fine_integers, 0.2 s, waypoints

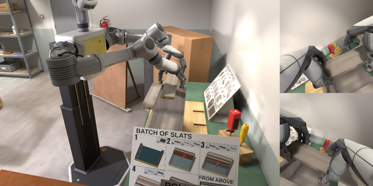R 656 -133 1111, -4 31 -95, 99 15 1, 83, tips 11 1 134, 25 101 135, 6 101 136, -11 102 131. L 640 -27 1122, 3 -17 -98, -99 -15 0, 53, tips 13 -15 134, 24 -84 136, 7 -84 136, -11 -84 131. Base. Camera 895 -1007 1509, -38 81 -45, 91 41 -3
65562,-13336,111109,-18825,-21863,-3139,8331,1053,138,13397,2467,10074,13514,636,10102,13556,-1116,10155,13131,63979,-2710,112151,22949,-19689,2023,5318,1268,-1452,13389,2422,-8375,13558,692,-8404,13556,-1090,-8415,13101,0,0,0

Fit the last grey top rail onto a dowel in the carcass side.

65556,-13343,111118,-18823,-21861,-3138,7580,1153,538,13397,2467,9474,13514,636,9602,13556,-1116,9655,13131,63988,-2718,112200,22929,-19671,2075,3853,1767,-6951,11195,2235,-5141,12643,634,-6404,13027,-1094,-7549,12932,0,0,2
